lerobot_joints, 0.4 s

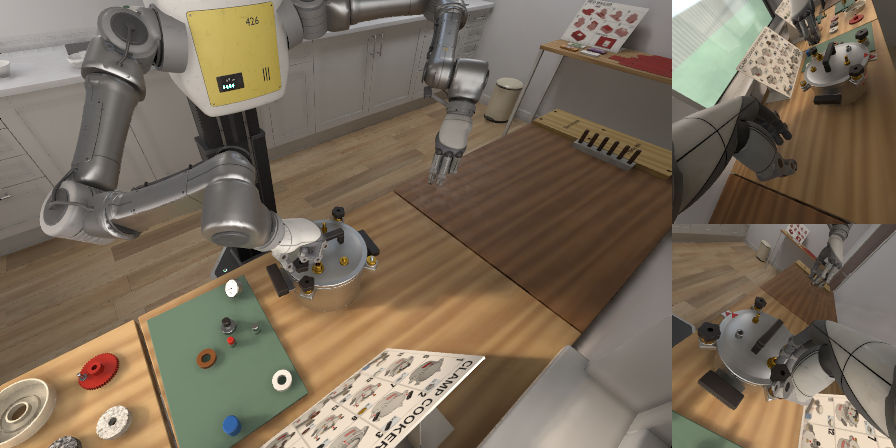R joints 42 41 -30 106 84 -84 -34, 606 -151 195, -1 0 -100, 3 100 0, 26, tips 15 29 134, 26 71 135, 7 72 135, -11 47 60. L joints 71 80 -82 118 90 -35 -2, 603 270 232, 0 0 -100, -57 82 0, 32, tips 15 -27 135, 26 -74 136, 7 -75 136, -11 -43 71. Torso joints 801. Base. Camera 956 -342 703, -55 44 -71, 61 79 2
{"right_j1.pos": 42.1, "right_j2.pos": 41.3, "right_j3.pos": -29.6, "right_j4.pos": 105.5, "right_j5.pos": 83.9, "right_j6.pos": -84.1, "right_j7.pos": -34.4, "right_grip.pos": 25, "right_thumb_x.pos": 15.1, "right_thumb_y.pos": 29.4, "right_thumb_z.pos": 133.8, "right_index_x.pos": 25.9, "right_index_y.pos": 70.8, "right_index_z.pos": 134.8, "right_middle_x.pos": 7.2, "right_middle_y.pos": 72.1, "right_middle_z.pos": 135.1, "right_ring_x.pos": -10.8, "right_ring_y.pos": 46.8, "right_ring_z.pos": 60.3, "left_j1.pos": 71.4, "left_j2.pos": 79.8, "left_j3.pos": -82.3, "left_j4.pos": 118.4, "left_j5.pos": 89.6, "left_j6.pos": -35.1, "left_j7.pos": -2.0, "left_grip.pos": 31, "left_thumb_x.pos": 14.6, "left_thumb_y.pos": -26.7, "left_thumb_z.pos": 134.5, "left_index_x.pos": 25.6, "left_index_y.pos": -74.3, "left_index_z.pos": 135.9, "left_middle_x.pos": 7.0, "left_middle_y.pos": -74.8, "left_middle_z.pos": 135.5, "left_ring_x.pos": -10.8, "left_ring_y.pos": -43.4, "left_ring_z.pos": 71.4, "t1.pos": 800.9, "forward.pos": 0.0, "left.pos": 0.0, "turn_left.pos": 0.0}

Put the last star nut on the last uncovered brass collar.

{"right_j1.pos": 51.7, "right_j2.pos": 29.9, "right_j3.pos": -35.5, "right_j4.pos": 93.5, "right_j5.pos": 83.3, "right_j6.pos": -85.6, "right_j7.pos": -41.2, "right_grip.pos": 11, "right_thumb_x.pos": 15.1, "right_thumb_y.pos": 52.7, "right_thumb_z.pos": 126.0, "right_index_x.pos": 24.4, "right_index_y.pos": 61.5, "right_index_z.pos": 132.0, "right_middle_x.pos": 6.0, "right_middle_y.pos": 59.1, "right_middle_z.pos": 130.1, "right_ring_x.pos": -10.8, "right_ring_y.pos": 46.8, "right_ring_z.pos": 60.3, "left_j1.pos": 71.3, "left_j2.pos": 79.9, "left_j3.pos": -82.2, "left_j4.pos": 118.5, "left_j5.pos": 89.6, "left_j6.pos": -35.0, "left_j7.pos": -2.1, "left_grip.pos": 30, "left_thumb_x.pos": 14.4, "left_thumb_y.pos": -26.8, "left_thumb_z.pos": 134.5, "left_index_x.pos": 25.7, "left_index_y.pos": -74.2, "left_index_z.pos": 135.9, "left_middle_x.pos": 7.0, "left_middle_y.pos": -74.7, "left_middle_z.pos": 135.5, "left_ring_x.pos": -10.8, "left_ring_y.pos": -43.4, "left_ring_z.pos": 71.5, "t1.pos": 801.2, "forward.pos": -0.1, "left.pos": -0.1, "turn_left.pos": 0.0}
